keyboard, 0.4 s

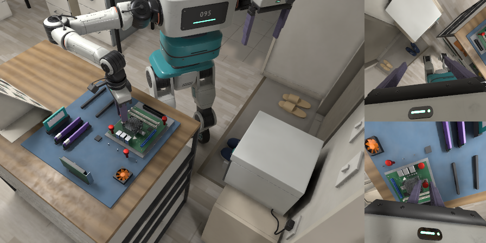R -185 818 672, 0 100 0, -51 0 86, 27. L 326 576 872, 0 100 0, -93 0 -38, 128. Base. Camera 903, 5 78 62, 100 -6 0

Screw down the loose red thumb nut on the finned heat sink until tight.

R> q51
